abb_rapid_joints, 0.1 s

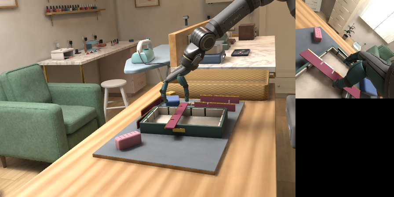R joints 34 29 53 108 129 -27 -130, 528 109 104, -9 12 -99, 100 3 -8, 60, tips 13 4 105, 17 76 105, 4 78 105. Torso joints 523. Base. Camera 253 1054 409, 36 -89 -29, -93 -35 -8
MoveAbsJ [34.1,29.0,52.8,108.2,129.5,-26.9,-129.9], vmax, fine, tool0;
g_MoveTo 60.5;
Set_thumb [13.1,3.9,104.6];
Set_index [17.3,76.1,105.4];
Set_middle [3.7,77.9,105.0];
Set_torso [523.3];
Set_base [0.0,0.0,0.0];

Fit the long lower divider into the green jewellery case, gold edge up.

MoveAbsJ [31.7,38.6,55.6,95.5,134.9,-44.6,-139.6], vmax, fine, tool0;
g_MoveTo 40.0;
Set_thumb [13.1,16.9,104.6];
Set_index [17.3,64.1,105.4];
Set_middle [3.7,65.9,105.0];
